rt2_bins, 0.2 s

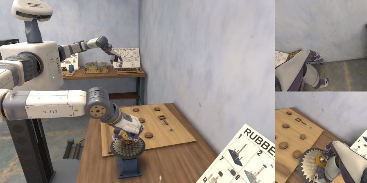R 524 -450 137, -6 20 -98, 97 23 -1, 26, tips 16 18 107, 17 75 108, 6 44 73, -10 41 64, -22 39 57. L 466 361 237, 1 -1 -100, -86 -50 -1, 55, tips 15 -12 124, 24 -82 125, 7 -82 125, -10 -40 66, -21 -39 59. Base. Camera 513 -963 526, 9 93 -36, 100 -9 0

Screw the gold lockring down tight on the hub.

0 128 128 129 128 127 195 184 128 128 128 128 128 128 128 128 128 128 128 129 128 128 128 128 128 128 128 128 128 107 128 128 128 128 128 128 128 128 128 128 128 128 128 128 128 128 128 128
